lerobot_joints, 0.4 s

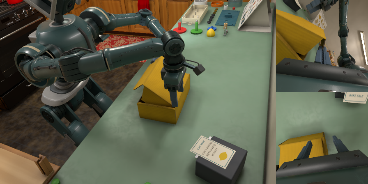R joints 108 15 -104 51 -69 90 31, 608 -129 150, 4 6 -100, 6 -100 -5, 70. L joints 67 62 -80 109 -6 40 -50, 431 81 142, 5 -100 0, -65 -3 76, 2. Torso joints 323. Base. Camera 817 -742 675, -41 68 -61, 90 43 -12
{"right_j1.pos": 108.4, "right_j2.pos": 15.2, "right_j3.pos": -104.4, "right_j4.pos": 50.8, "right_j5.pos": -69.2, "right_j6.pos": 90.3, "right_j7.pos": 30.6, "right_grip.pos": 63, "left_j1.pos": 66.8, "left_j2.pos": 61.8, "left_j3.pos": -79.5, "left_j4.pos": 109.1, "left_j5.pos": -6.1, "left_j6.pos": 40.4, "left_j7.pos": -50.0, "left_grip.pos": 2, "t1.pos": 323.1, "forward.pos": 0.0, "left.pos": 0.0, "turn_left.pos": 0.0}

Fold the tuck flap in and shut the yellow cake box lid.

{"right_j1.pos": 102.2, "right_j2.pos": -0.4, "right_j3.pos": -105.6, "right_j4.pos": 37.0, "right_j5.pos": -70.5, "right_j6.pos": 90.2, "right_j7.pos": 32.5, "right_grip.pos": 63, "left_j1.pos": 63.4, "left_j2.pos": 59.9, "left_j3.pos": -75.7, "left_j4.pos": 106.3, "left_j5.pos": -9.7, "left_j6.pos": 41.4, "left_j7.pos": -70.7, "left_grip.pos": 0, "t1.pos": 322.5, "forward.pos": 0.0, "left.pos": -0.1, "turn_left.pos": 0.0}
